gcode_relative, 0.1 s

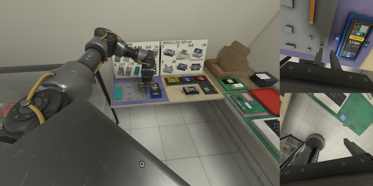R 461 -433 1228, 0 0 -100, 0 -100 0, 110. L 536 310 795, 0 0 -100, 67 -74 0, 24. Base. Head 37 51. Camera 111 46 1391, 50 38 -77, 60 -80 0

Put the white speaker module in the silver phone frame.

T2 G91 G1 X-2.4 Y2.4 Z-1.7
